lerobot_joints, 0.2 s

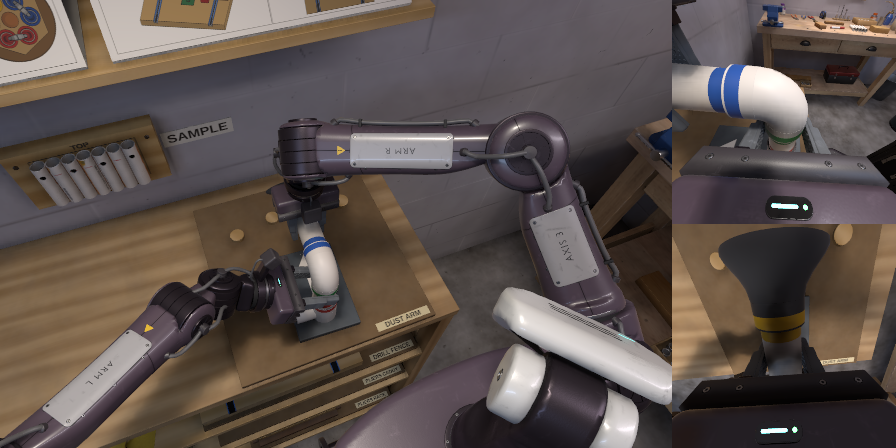R joints 127 -1 -120 76 -70 46 -12, 513 22 177, -5 1 -100, -7 -100 0, 41. L joints 100 65 -113 123 -20 30 -112, 405 27 142, -5 -90 -44, -100 6 -1, 49. Torso joints 688. Base. Camera 51 187 921, 51 -25 -83, -39 -92 3
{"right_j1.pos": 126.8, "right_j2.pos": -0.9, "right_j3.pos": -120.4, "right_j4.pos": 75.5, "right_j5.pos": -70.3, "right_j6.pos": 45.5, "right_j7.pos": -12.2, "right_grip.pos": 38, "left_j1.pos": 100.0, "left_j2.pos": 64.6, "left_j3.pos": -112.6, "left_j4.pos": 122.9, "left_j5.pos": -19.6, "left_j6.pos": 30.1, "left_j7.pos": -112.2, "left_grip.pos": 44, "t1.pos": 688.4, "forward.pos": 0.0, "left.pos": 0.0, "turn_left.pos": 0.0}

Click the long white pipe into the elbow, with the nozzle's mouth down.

{"right_j1.pos": 127.0, "right_j2.pos": -0.1, "right_j3.pos": -119.4, "right_j4.pos": 77.7, "right_j5.pos": -70.2, "right_j6.pos": 44.6, "right_j7.pos": -11.2, "right_grip.pos": 28, "left_j1.pos": 99.9, "left_j2.pos": 64.6, "left_j3.pos": -112.2, "left_j4.pos": 122.4, "left_j5.pos": -19.0, "left_j6.pos": 28.9, "left_j7.pos": -112.1, "left_grip.pos": 36, "t1.pos": 688.6, "forward.pos": -0.1, "left.pos": -0.1, "turn_left.pos": 0.0}
